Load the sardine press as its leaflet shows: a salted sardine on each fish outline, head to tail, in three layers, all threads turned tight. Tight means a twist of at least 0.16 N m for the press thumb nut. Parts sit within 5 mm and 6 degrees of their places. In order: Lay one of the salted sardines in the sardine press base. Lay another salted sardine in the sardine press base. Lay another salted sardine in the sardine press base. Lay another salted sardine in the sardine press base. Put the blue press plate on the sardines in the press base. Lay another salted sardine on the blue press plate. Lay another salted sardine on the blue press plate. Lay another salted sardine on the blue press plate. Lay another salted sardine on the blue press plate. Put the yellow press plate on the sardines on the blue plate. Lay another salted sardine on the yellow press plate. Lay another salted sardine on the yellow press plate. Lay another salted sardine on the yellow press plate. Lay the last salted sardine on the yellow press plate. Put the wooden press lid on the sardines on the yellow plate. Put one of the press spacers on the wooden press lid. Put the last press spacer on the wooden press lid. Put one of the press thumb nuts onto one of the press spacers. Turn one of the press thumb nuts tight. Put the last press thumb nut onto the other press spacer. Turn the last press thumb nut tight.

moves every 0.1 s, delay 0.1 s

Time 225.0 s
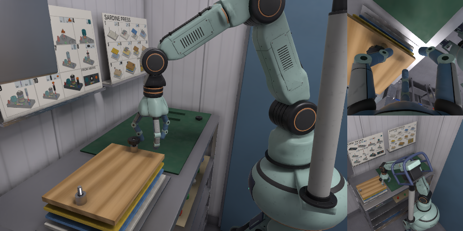C521 R490584408500600500597500478062t500465646i536520647m464521647e566481424

R484502487t500493501
R482501495t500491502
R482501502t500488502
R484501510t500486503
R489501518t500487502
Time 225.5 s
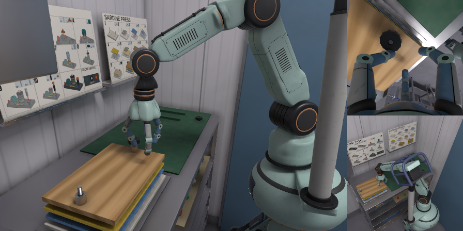C521 R484584400500600500598500480062t500466645i536520647m464521647e560485421

R496502524t500490501
R504501523
R509500518t500501500
R513500512t500503500
R515501506t500505500
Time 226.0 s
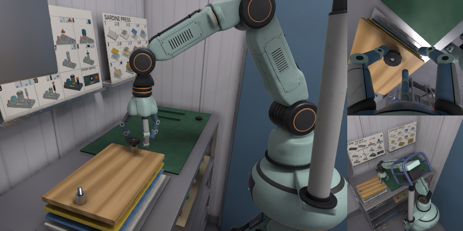C521 R482584410500600500598500480072t500451647i536520647m464521647e560484424

R515500498t500506500
R513500491t500507500
R509500484t500508499
R503500478t500507499
R496500472t500508499
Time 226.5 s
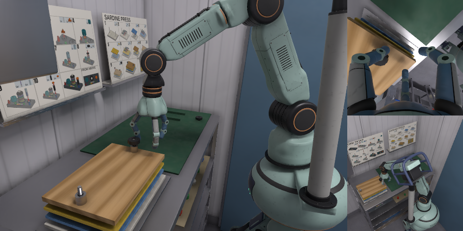C521 R490584411500600500597500477069t500455647i536520647m464521647e566481425

R488500475t500499500
R483501486t500494501
R481501495t500492501
R482501503t500489502
R484501510t500487502
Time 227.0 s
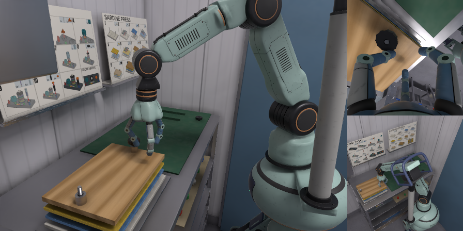C521 R485584400500600500598500479060t500468645i536520647m464521647e561484421

R489501518t500487502
R495501523t500489501
R500501516
Rt500501500
Rt500504500
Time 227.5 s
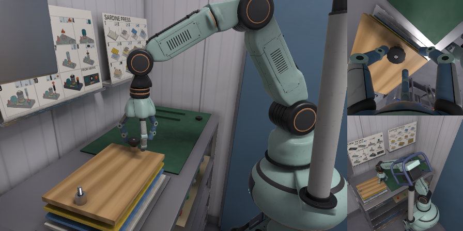C521 R480585407500600500598500480071t500452647i536520647m464521647e559486423

Rt500505500
Rt500506500
R500500500t500507500
R502500502t500507500
R506500509t500508499
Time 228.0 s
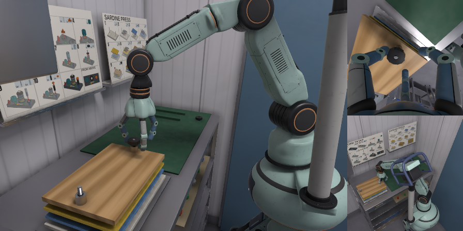C521 R480585407500600500598500479070t500454647i536520647m464521647e558486423

R511501513
R516501511t500509499
R518500504t500510498
R517500495t500509498
R513500488t500508498
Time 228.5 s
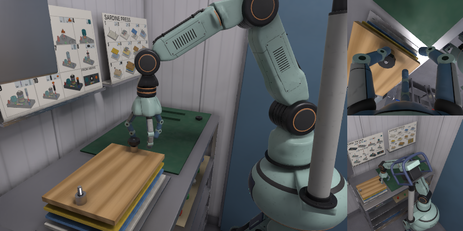C521 R486585412500600500598500479067t500457647i536520647m464521647e563483425

R507500482t500504499
R501500478
R494500479t500496501
R488501483t500493502
R483501489t500490503
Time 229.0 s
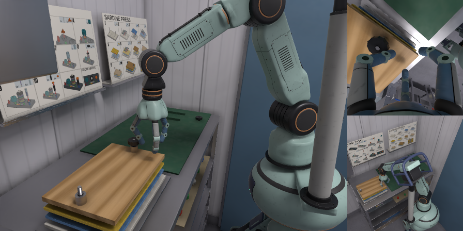C521 R489585404500600500598500479060t500468644i536520647m464521647e564482423

R482501496t500488503
R482501505t500486503
R485501513t500487502
R491501520t500490501
R497501520t500495500
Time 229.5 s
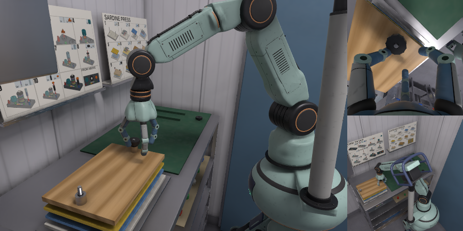C521 R481585402500600500598500480068t500457647i536520647m464521647e558486421

R500500511t500499500
Rt500503500
Rt500506500
Rt500506499
R498500501t500500499i495497500m505497500
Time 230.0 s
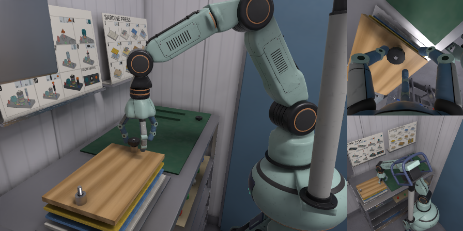C521 R480585407500600500598500479070t500453648i536520647m464521647e558486423

R492500502
R488499503i495497500
Rt500499500i495497500m505497500
R496501500t500506499i494497498m506497498
R496502500t500503500i497499500m502499500
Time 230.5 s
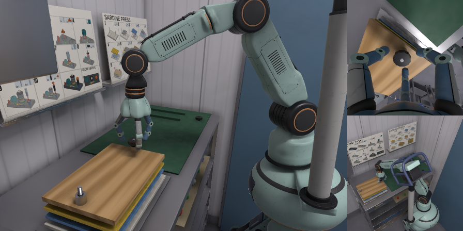C521 R477585408500600500598500479062t500453647i530517647m469518647e556488423

R494502501t500512500i499500500m501499500
Rt500504500i497499500m502498500
Rt500512498i485491495m515491495
Rt500505500i501500500m500500501
Ri504502501m497502501
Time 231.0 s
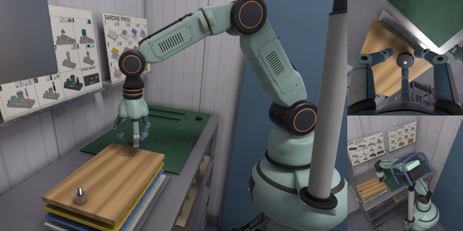C521 R475586408500600500598500479050t500462646i526515646m473515646e554489423

Rt500501501m494504502
hold
hold
Rt500502500i498499500m502499500
Rt500505500i495498500m505497500
hold
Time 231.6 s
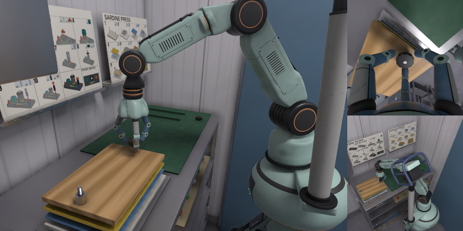C521 R475586408500600500598500479047t500469646i527516647m473516647e554489423

Rt500505500i496497500m505497500
Rt500505500i496497500m505497500
Rt500505500i496497500m505497500
Rt500499500i495497500m501500500
Rt500505498i493496497m507496497
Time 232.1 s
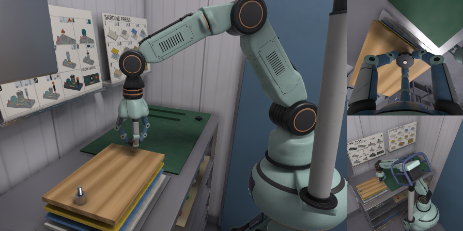C521 R475586408500600500598500479034t500474647i521512648m478512648e554489423

Rt500512495i485492493m516491492
Rt500515494i482490490m519489490
Rt500512495i485492492m516491492
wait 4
R500500500500523500500
R500500500500546500500
R500500500500555500500t500512495i484491492m516489491
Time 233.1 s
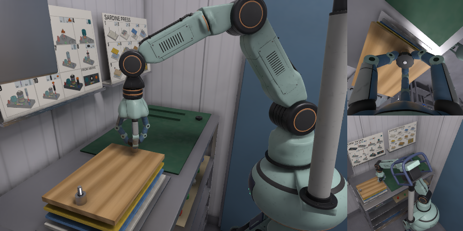C521 R475586408500600500594500467031t500476646i520512646m480512647e554489423

R500500500500555500500t500514494i482490491m518488490
R500499500500557500500t500516493i480489489m520487488
R500499500499556500500i479488488m521487488
R500500500499555500500
R500499501500555500500
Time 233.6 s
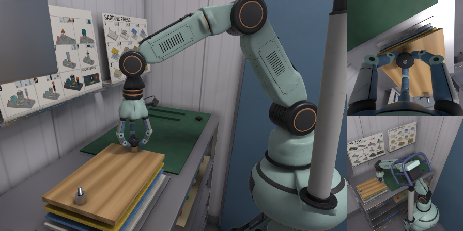C521 R475586408500600500528500404031t500476646i520511646m480512646e554489423

R500499500500554499500
R500499500499555500500
R500499501499556500500
R500499500500556500500
R500500500500556500500t500514495i481492491m517487491
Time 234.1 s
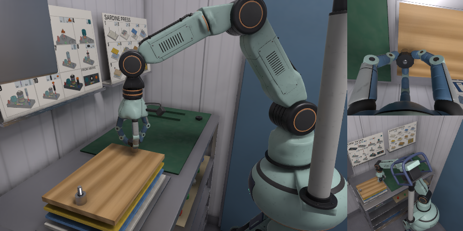C521 R475586408500600500424500435031t500476646i521511646m481513646e554489423

R501499500499553500500t500516493i477493489m517484489
R501499499499532500500i475494488m516482489
R500500499500512500500t500517492i472496487m514479489
Ri473499489m513477489
R500499500i473500489m513476489
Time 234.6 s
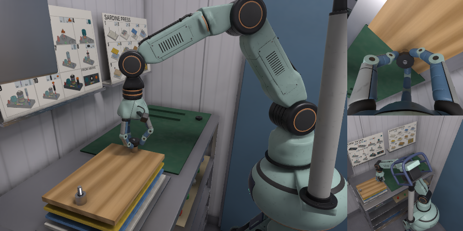C521 R475586408500600500400500499031t500476646i523505646m484517646e554489423

Ri473501489m512474489
hold
Ri472503489m512473488
R500498501
Ri472504489m512472487
hold
Rt501517493i472505489
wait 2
Rt501513494i477502491m511477490
Rt500505498i492500497m505493497
Rt500499500i501500500m499500500
Rt500497500i502502500m497501500
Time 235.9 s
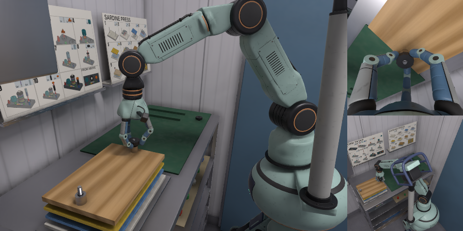C521 R475586408500600500400500499032t500476646i523506646m483517646e554489423

Rt500495500i503504500m495501500
Rt500487500i510510500m485504500
Rt500489500i511511500m486503500
Rt500493500i507509500m490501500
Ri501505500m496499500
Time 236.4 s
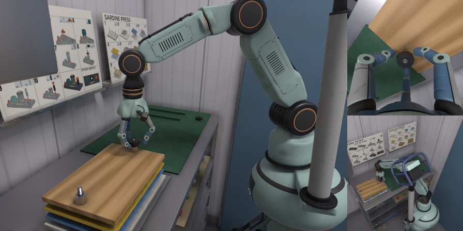C521 R475585408500600500400500500054t500464647i532514646m472520647e554489423

hold
hold
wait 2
R500499500
R500498500
R500488500
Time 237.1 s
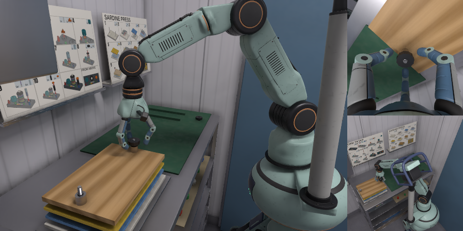C521 R475585408500600500400500500059t500463646i533519646m468519647e554489423

R501476501
R508473514500498500500
R517476531501496500500
R525486545502495500500
R529495553503494499500
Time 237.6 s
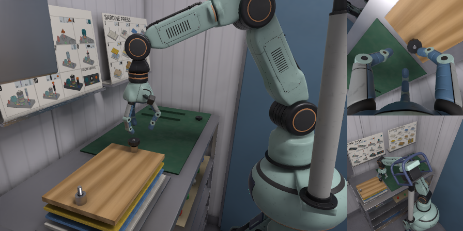C521 R480574418500600501400500496059t500463646i533519646m468519647e560484425

R530503555503494498500
R530507557503495499500
R529509556503496499500
R530511556503496498500
R529512555503497498500
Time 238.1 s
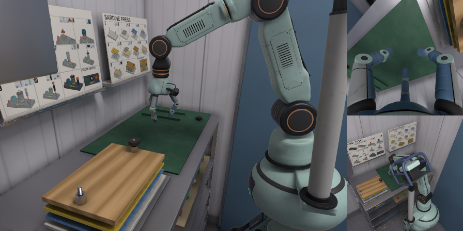C521 R496577448501600505401501487059t500463646i533519646m468519647e573478433

R529513554504498499500
R529514555504499499500
R529515556503499499500
R528516555503499499500
R529516555503499499500
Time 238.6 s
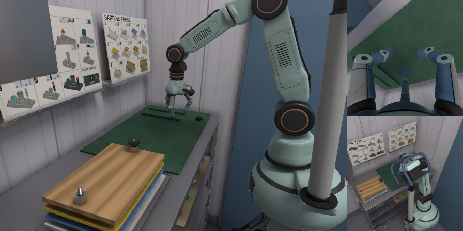C521 R511584478502600509401504483059t500463646i533519646m468519647e578477439

R530516555503499499500
R530516555503499499500
R529517555504499499500
R529518556504499499500
R529518554503499499500
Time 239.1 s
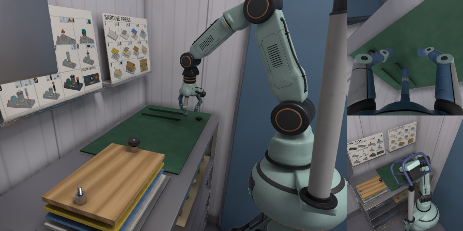C521 R527593508503599513402505481059t500463646i533519646m468519647e577479449

R530517554503498499500
R528516551503498499500
R524515545503498499500
R519512536503498499500
R514509527
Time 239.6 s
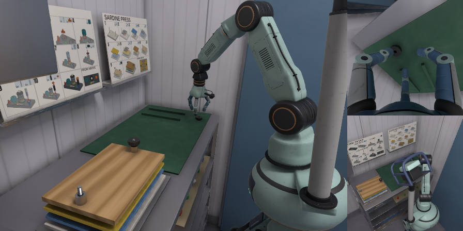C521 R542601535504598517403507478059t500463646i533519646m468519647e576485464

R508505515
hold
R500500501501500499500
hold
hold
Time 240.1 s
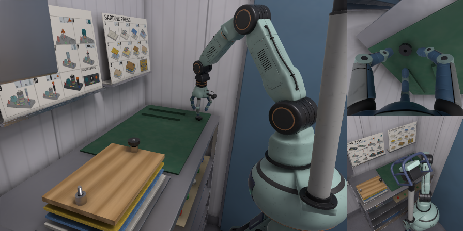C521 R545603541505598519403509478059t500463646i533519646m468519647e576488469

hold
hold
hold
R500501499
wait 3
R501511502
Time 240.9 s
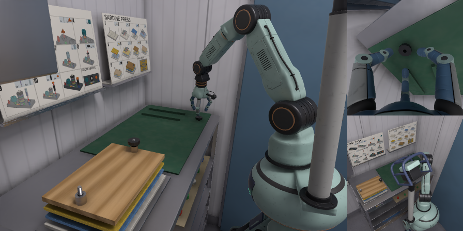C521 R545603540505598519403509478059t500463646i533519646m468519647e575488469

R502521504
R501522504
R501518503
R501513502
R501509502
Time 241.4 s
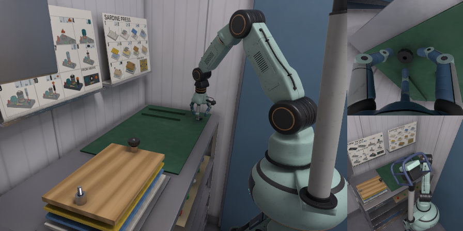C521 R545612542505598518403509478059t500463646i533519646m468519647e573491473

hold
hold
hold
Rt500505500i496498500m504497500
R500501500
Rm504497500
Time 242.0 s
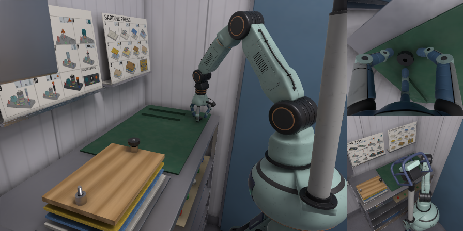C521 R545614542505598519403509478055t500465646i532518646m469518647e573493474

Rt500505500i496498500m504497500
Rm504497500
Rt500505500i496498500m504498500
Rt500505500i496498500m504498500
Rm504498500
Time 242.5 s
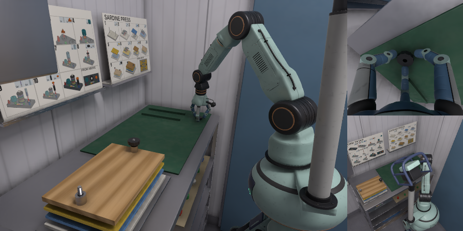C521 R545614542505598519403509478042t500472646i526515646m475514647e573493474

Rt500504500i497498500m504498500
Rt500505500i497498500m502499500
Rt500499500i497498501m500500499
Rt500499500i496498501
Rt500505498i496498498m506496498
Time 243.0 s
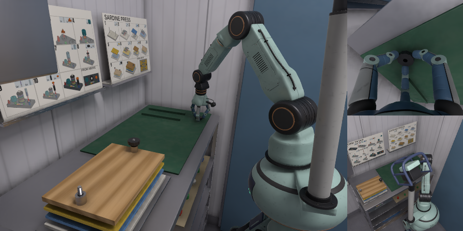C521 R545614542505598519403509478036t500475647i523513647m477514647e573493474

Rt500512496i489494495m513492495
hold
Rt500511496i488492494m514492494
R500501500t500511495i487491493m515491493
hold
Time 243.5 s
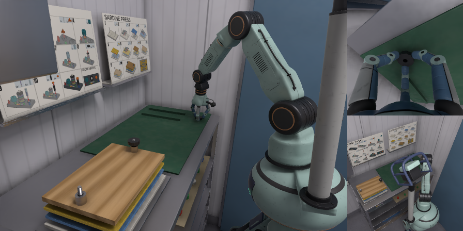C521 R545614542505598519403509478033t500477646i521513646m478513646e573493474

Ri488492494
hold
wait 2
R499486497
R497472491500498500500
R490469475498491499500m516492494
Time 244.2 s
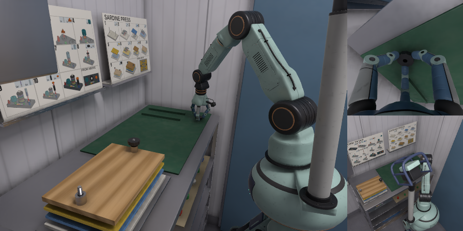C521 R545612542505598519403509478032t500477646i521513646m478512646e573492473

R482472458496483498500
R478475449496478497500t500512495i487492494m517492492
R477475444495475497500t500514495i485491493m518490491
R476477442495474497500t500515494i482490492m520489490
R475479441495473498500t500516493i481489491m520488489
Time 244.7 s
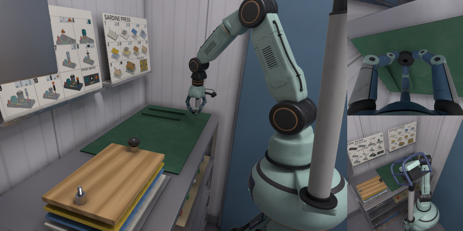C521 R536597520503599515415510448032t500477646i522512646m479513646e577481456

R475482441494472498500
R476484442494472498500
R475484442495471499500
R475485442495471499500
R474486441495470500500
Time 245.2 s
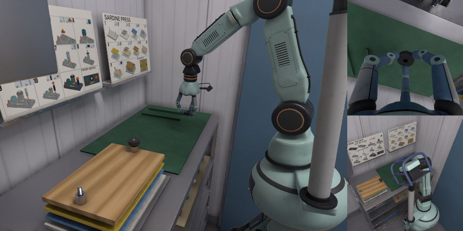C521 R523587488501600508453508412032t500477646i521512646m480513646e582476441

R474487441495470500500
R474488441496469500500
R474489442496469501500
R474489441495469501500
R473489440495470502500
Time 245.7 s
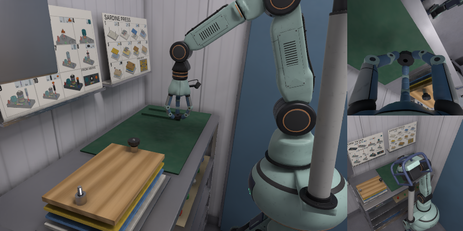C521 R510580456499600502508502400032t500477646i521512646m480513646e584474435

R472490441496470502500
R472491441496470502500
R470492440496471503500
R470493441496472503500
R469494442497473503500i481490491m521488489
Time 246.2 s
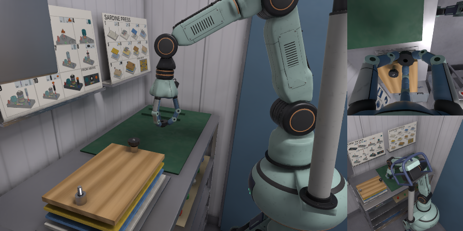C521 R495574423497600495560497420032t500477646i521512646m480513646e577476430

R468495441497474504500
R468495442496475504500
R467495441496475504500
R466497441497476504500
R466498442497477505500
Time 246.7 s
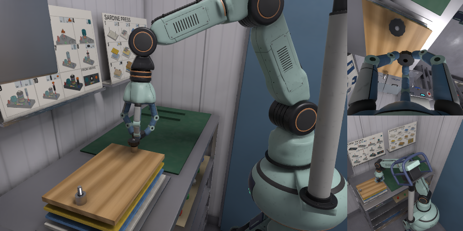C521 R479571392496599488590499457032t500477646i521513646m480513646e562483421

R467498443497478505500
R467498444497478505500
R469499448497480505500
R472500453497483506500
R478500464497488505500
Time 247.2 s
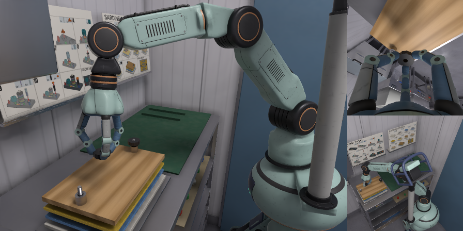C521 R462569361495598482600505497032t500477646i521513646m480513646e545499406

R485500475498491504500
R492500486
R497500495499498501500
hold
hold
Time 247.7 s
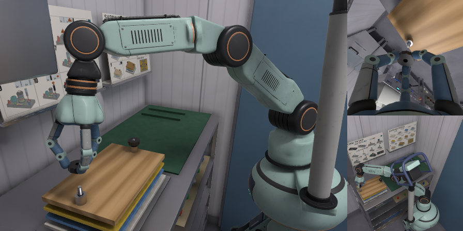C521 R455569349492597479599510511032t500477646i521513646m480513646e539509399

hold
hold
R498510501t501515493i481491491m521487488
R497520502
R497521501
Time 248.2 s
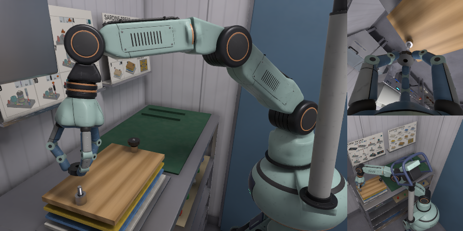C521 R454572350492597478599510511032t500477646i521513646m480513646e539509399

R499516500
R500511500
R500508500
R500507499
R500507499
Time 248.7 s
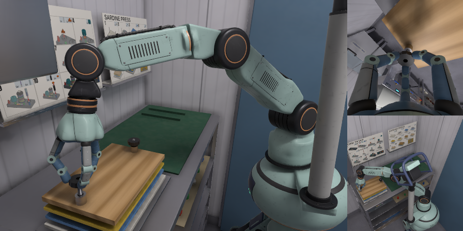C521 R454579350492597478599510511032t500478646i521513646m479513646e538510400

R500508499
R499509500
hold
R500501500t501515494i483489492m522488488
hold
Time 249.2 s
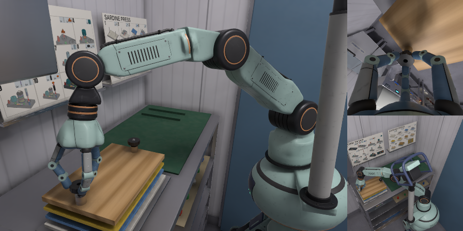C521 R454583350492597478599510511032t500478646i521514646m479513646e537511399

hold
hold
hold
hold
Rt501515493i481490491
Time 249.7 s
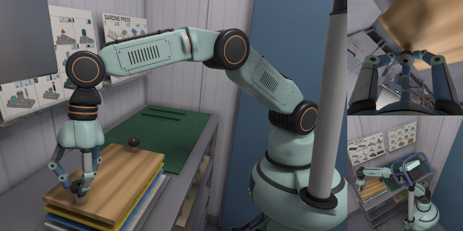C521 R454583350492597478599510511032t500478646i522513646m480514646e537511399

Rt501515493
Rt501515493
Rt501515493
Rt501510496i487493494m516491492
Rt500503499i496498499m505497498
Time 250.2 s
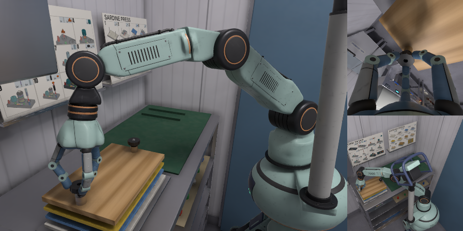C521 R454583350492597478599510511032t500478646i521513646m480514646e537511399

Rt500499500i501501500m499501500
R501501501501501501500t500497500i503502500m497501500
R502501501502501502500t500494500i505502500m496502500
R504502500503500502500t500481500i515507500m486508500
R506502500503500502500t500480499i512506500m486507500
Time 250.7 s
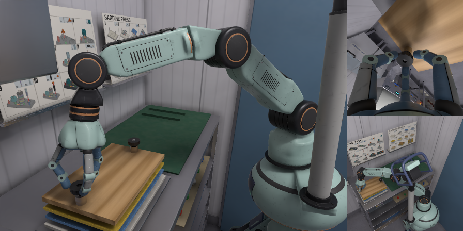C521 R454583350491598480599512511039t500474646i524515646m476515646e538510399

R507502501504500503500t500488500m490504500
R507502501505501503500t500498500m497501500
R507502500505501504500i501500500
R507503500505501504500
R507502500504500503500
